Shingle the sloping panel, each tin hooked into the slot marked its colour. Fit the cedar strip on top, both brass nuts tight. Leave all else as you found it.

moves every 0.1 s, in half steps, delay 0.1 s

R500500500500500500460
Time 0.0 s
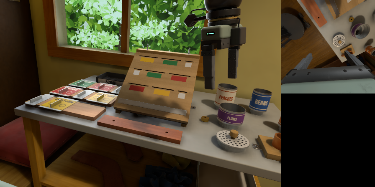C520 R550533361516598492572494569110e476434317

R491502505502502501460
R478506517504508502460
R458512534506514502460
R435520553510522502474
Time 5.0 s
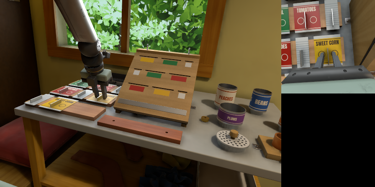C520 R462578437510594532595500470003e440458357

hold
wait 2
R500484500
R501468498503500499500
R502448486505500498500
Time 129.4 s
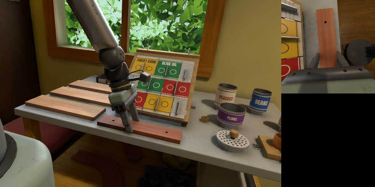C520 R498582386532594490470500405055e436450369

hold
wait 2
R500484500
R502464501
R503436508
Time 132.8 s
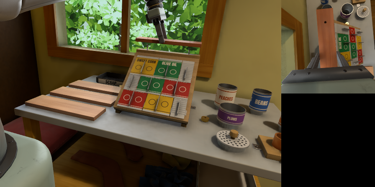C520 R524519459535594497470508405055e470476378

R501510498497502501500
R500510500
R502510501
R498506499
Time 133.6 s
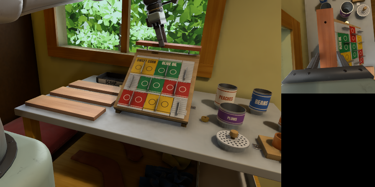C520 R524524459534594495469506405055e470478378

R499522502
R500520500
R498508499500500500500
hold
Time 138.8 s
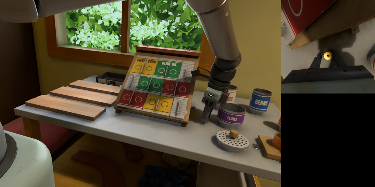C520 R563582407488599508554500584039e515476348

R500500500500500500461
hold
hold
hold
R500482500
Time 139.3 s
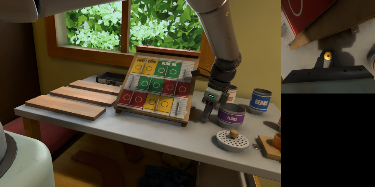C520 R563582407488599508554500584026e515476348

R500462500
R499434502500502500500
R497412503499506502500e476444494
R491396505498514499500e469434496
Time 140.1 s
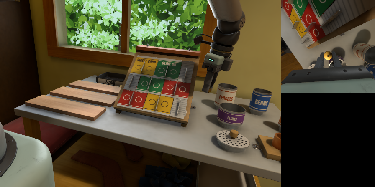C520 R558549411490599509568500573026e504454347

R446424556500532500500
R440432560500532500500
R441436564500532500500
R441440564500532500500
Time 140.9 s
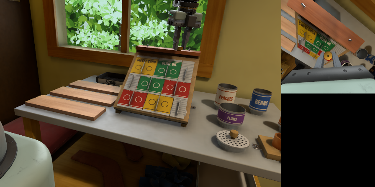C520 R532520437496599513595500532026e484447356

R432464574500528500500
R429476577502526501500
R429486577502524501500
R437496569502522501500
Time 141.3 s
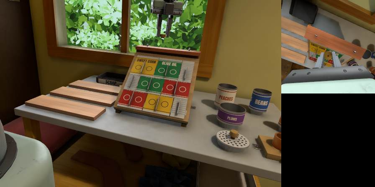C520 R517512453499599513599500511026e476455366

R447506558502518501500
R467514538502510501500
R483516519500504500500
R495510507
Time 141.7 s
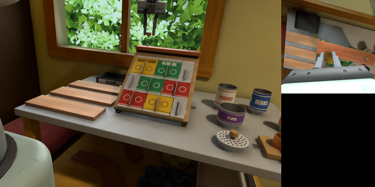C520 R507514464500599514600500500026e473464372

hold
hold
hold
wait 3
R502510501
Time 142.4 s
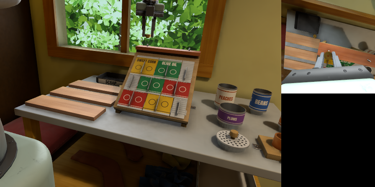C520 R507515464500599514600500500026e473464372

R504520500
R503524499
R500522500
R500516500
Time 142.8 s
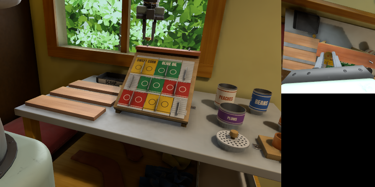C520 R507519464500599514600500500026e473464372

R500512500
R500506500
R500508500
R500510500
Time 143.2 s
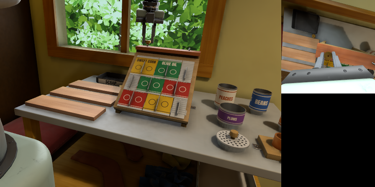C520 R507522464500599514600500500026e473464372

R500510500
R500506500
hold
hold
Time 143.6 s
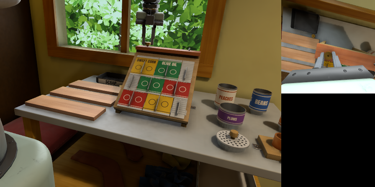C520 R507523464500599514600500500026e473464372

R500498500499480497510
R500496500499456493500
R500498500498428490500
R501500498496408488500
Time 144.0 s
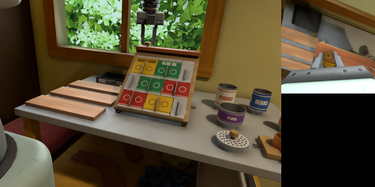C520 R507523464500599514597496523036e474465372

R503502499495400487500
R500500500495398487500
R499502502495396487500
R500500500496396488500
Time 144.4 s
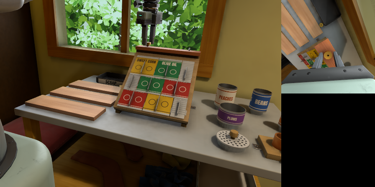C520 R507523464501599510554491584036e476470374

R500500500496396490500
R501500498494396489500
R500502500493396491500
R500500500495400491500
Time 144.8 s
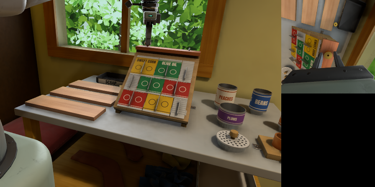C520 R507523464502600507477493597036e476475375

R500502500498420495500
R500498500499448497465
R499500502500492500500
R499502502501536503500
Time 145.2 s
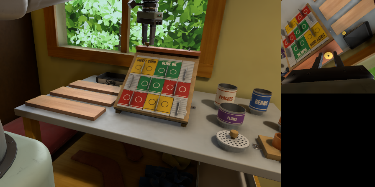C520 R507523464502600507433496574026e476477376

R500502500502572505500
R500502500503598508500
R500502500505608509500
R500502500505610509500
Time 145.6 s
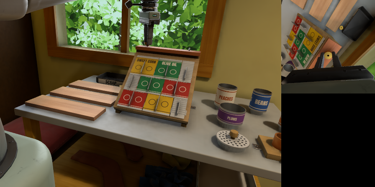C520 R507523464504600506484495599026e476476376

R499502502506610511500
R499502502506610511500
R499502502505610509500
R499502502503610508500
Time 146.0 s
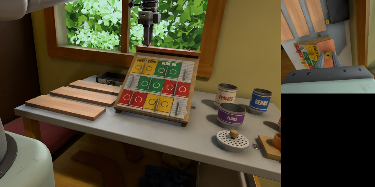C520 R507523464503600506562494578026e475476376

R499502502505608509500
R499502502505610509500
R501502503503610508500
R501502503503608508500
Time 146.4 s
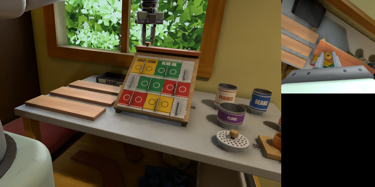C520 R507523464503600507600497508026e475476376

R501502503505608509500
R501502503505608509500
R501502503504610510500
R501502503506610511500
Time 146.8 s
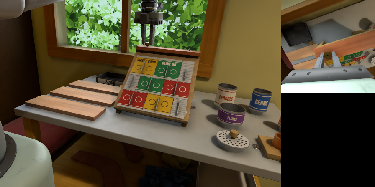C520 R507523464505600506574500433026e474477377

R501502503506608511500
R502502501507608509500
R502502501509610510500
R504502502509610510500
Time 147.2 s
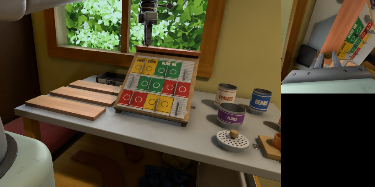C520 R507523464504600505501505400026e473475376

R504502502507608509500
R502502501505610509500
R503502499505610509500
R503502499505608509500
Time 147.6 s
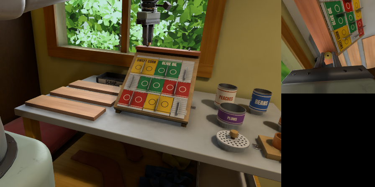C520 R507523464503600506427506432026e473476376

R503502499503610508500
R503502499501606507500
R501502498501584507500
R501502498502560505500
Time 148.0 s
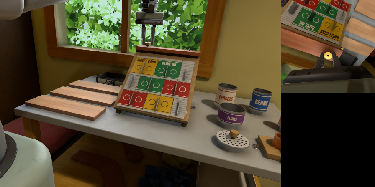C520 R507523464503600507400503503026e473476377

R501502498500534504500
hold
hold
R501502498501500503500
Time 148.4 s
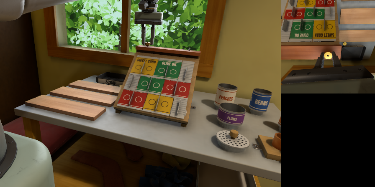C520 R507523464504600506403502524025e473477377

hold
hold
R501500498499478502510
R501500498498454499500
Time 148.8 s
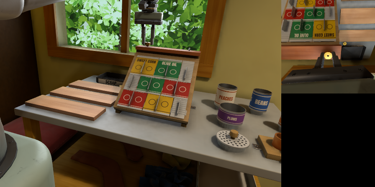C520 R507523464503600507402502522028e473476377

R500500500499428497500
R497500501498408495500
R500500500499398493500
R500500500499396493500
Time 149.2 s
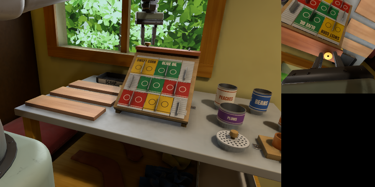C520 R507524464503600507407505464035e473475376

R500498500497396492500
R502500501496398494500
R500502500496398494500
R501500498499396493500
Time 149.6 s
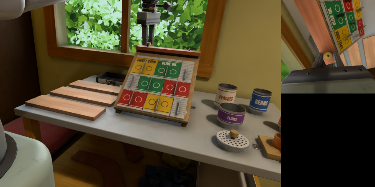C520 R508523464502600507460507409035e474477376

R498500499499396493500
R500498500497398492500
R500500500497396492500
R500500500497396492500
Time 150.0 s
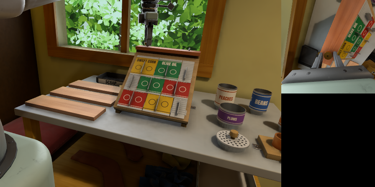C520 R508523464503600507536505407035e474475376

R500500500497396492500
R500502500496398494500
R500500500496398494500
R500500500499396493500
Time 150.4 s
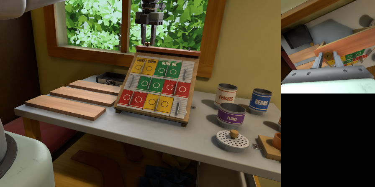C520 R507523464502600507592500460035e475477376

R500502500499396493500
R501498498497398492500
R500502500497398492500
R497500501497396492500
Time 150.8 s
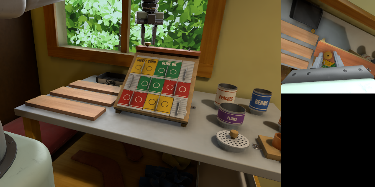C520 R508524464503600507593495537035e476475376

R500496500499396493500
R500502500496396494500
R500500500497396492500
R499500502499396493500
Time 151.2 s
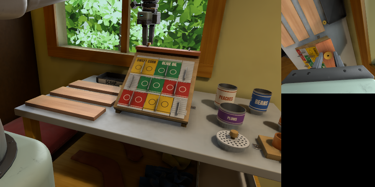C520 R507524464502600506539493592035e476476376

R503498499499398493500
R503500499497402492500
R500500500498420495500
R497502501499446497465
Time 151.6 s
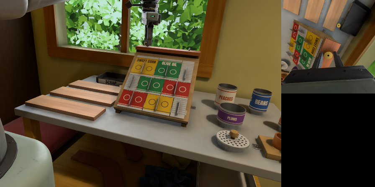C520 R507523464503600507466495594035e477476375

R500500500500490500500
R499500502501534503500
R500500500502570505500
R500500500504592506500
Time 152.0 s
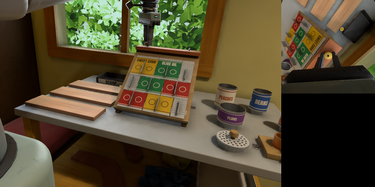C520 R507524464503600506469495595026e476476376

R500500500503602508500
R500500500505606509500
R500500500505604509500
R500500500503604508500
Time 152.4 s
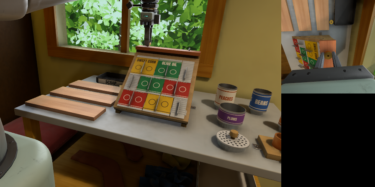C520 R507524464503600506544493590026e476475375

R499500502503604508500
R499500502503604508500
R499500502503602508500
R499500502505604509500
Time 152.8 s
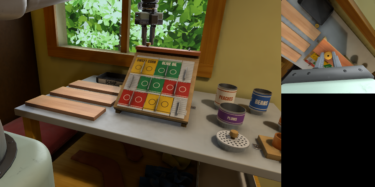C520 R507524464503600506595495532026e475476376

R499500502505604509500
R501500503505602509500
R502500501504602510500
R501500503506604511500
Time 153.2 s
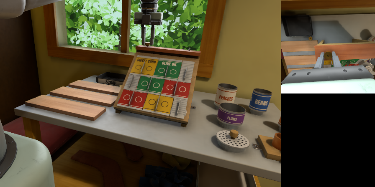C520 R507524464504600506590499456026e474475376

R502500501506604511500
R501500503506604511500
R502500501507604509500
R502500501507604509500
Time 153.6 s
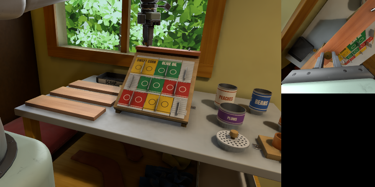C520 R507524464504600505532504405026e474476376

R502500501507604509500
R502500501507604509500
R502500501507604509500
R502500501505602509500
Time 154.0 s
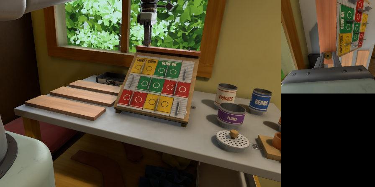C520 R507524464503600506456507411026e474476377

R503500499506602507500
R503500499506604507500
R503500499503604508500
R503500499503600508500
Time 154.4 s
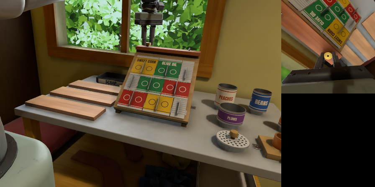C520 R507524464503600507405505468026e473476377

R501500498502582505500
R501500498502558505500
R501500498500530504500
hold
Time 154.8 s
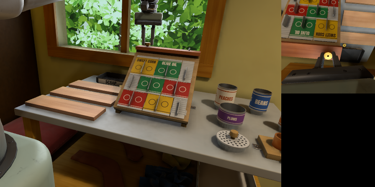C520 R507524464504600507402502521026e473475377

hold
R501500498501500503500
hold
hold
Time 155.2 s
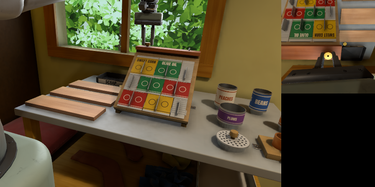C520 R507524464504600507403502523025e472475377

R501498498499478502510
R501496498498454499500
R500498500499428497500
R497500501498406495500
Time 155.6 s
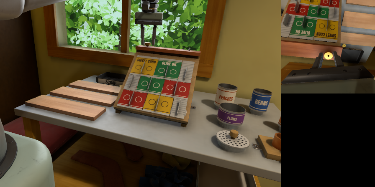C520 R508523464503600507400503500035e473475376

R500500500496398494500
R500500500496398494500
R502502501499398493500
R498500499499396493500
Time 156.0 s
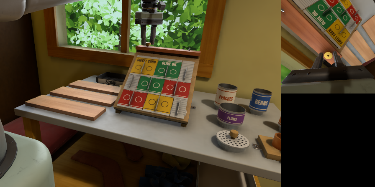C520 R508524464503600507428506431035e474476376

R499498497497396492500
R500502500496396494500
R500500500496396494500
R500500500499396493500
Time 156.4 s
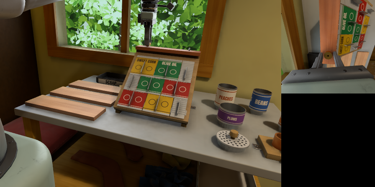C520 R507524464502600507499507400035e475476376

R500500500499398493500
R501498498497398492500
R502502501497396492500
R500500500497396492500
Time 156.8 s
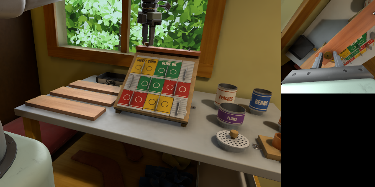C520 R507524464503600507570503429035e475475376

R500500500497398492500
R500502500496398494500
R498500499496396494500
R500500500499396493500
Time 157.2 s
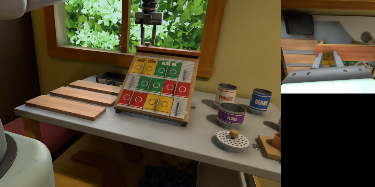C520 R508524464502600507600498499035e476477376

R500500500499398493500
R500498500497396492500
R500502500497396492500
R500500500499398493500
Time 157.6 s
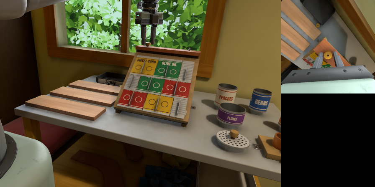C520 R507524464502600507571494571035e476475376

R500498500499398493500
R500500500497396492500
R500500500497396492500
R500500500496400494500
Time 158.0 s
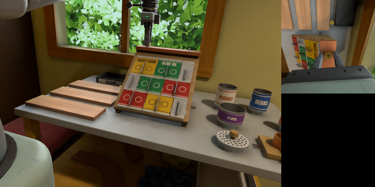C520 R507524464503600507500493600035e476475375

R500500500498420495500
R499502502499446497465
R501498498501490498500
R500502500501534503500
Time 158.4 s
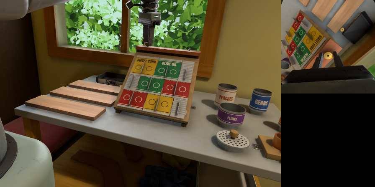C520 R507523464502600507451495587026e477475375

R500502500502570505500
R500502500502594505500
R500502500503604508500
R500502500505606509500
